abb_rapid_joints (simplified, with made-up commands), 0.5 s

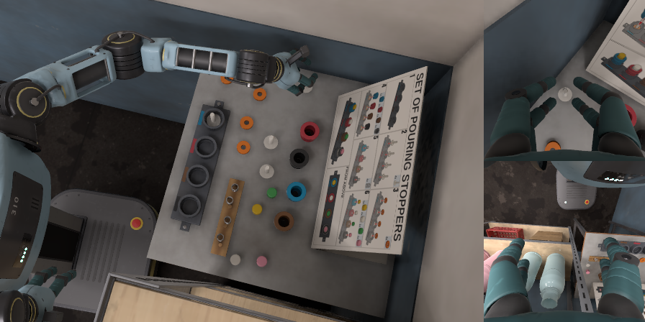R joints 107 42 -54 132 -46 113 -167, 234 -133 348, 0 0 -100, 0 100 0, 112, tips 19 -66 131, 19 66 131, -19 66 131, -19 -66 131. L joints 38 49 -23 77 -153 69 -51, 637 509 103, 57 36 -74, 53 -85 -1, 24, tips 19 20 131, 19 -20 131, -19 -20 131, -19 20 131. Torso joints 685. Base. Camera 573 -37 1295, -5 24 -97, 99 16 -1
T_ROB_R: MoveAbsJ [106.6,42.3,-54.0,132.2,-46.1,113.1,-166.5], v10, fine, tool0;
T_ROB_R: g_MoveTo 111.7;
T_ROB_R: Set_thumb [18.6,-65.9,131.1];
T_ROB_R: Set_index [18.6,65.8,131.2];
T_ROB_R: Set_middle [-18.6,65.8,131.2];
T_ROB_R: Set_ring [-18.6,-65.7,131.2];
T_ROB_L: MoveAbsJ [38.4,48.5,-23.4,77.0,-152.6,68.5,-51.1], v10, fine, tool0;
T_ROB_L: g_MoveTo 24.0;
T_ROB_L: Set_thumb [18.6,20.4,131.4];
T_ROB_L: Set_index [18.6,-19.8,131.4];
T_ROB_L: Set_middle [-18.6,-20.4,131.2];
T_ROB_L: Set_ring [-18.6,20.0,130.9];
Set_torso [685.0];
Set_base [0.0,0.0,0.0];

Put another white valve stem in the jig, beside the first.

T_ROB_R: MoveAbsJ [106.4,42.4,-54.0,132.4,-46.2,113.0,-166.5], v10, fine, tool0;
T_ROB_R: Set_thumb [18.6,-65.8,131.2];
T_ROB_R: Set_index [18.6,65.7,131.2];
T_ROB_R: Set_middle [-18.6,65.7,131.2];
T_ROB_L: MoveAbsJ [43.9,47.2,-31.8,68.4,-155.3,61.8,-45.0], v80, fine, tool0;
T_ROB_L: g_MoveTo 24.1;
T_ROB_L: Set_index [18.6,-19.4,131.4];
T_ROB_L: Set_middle [-18.6,-20.9,131.2];
T_ROB_L: Set_ring [-18.6,19.9,130.9];
Set_torso [686.1];
Set_base [0.0,-0.1,0.0];
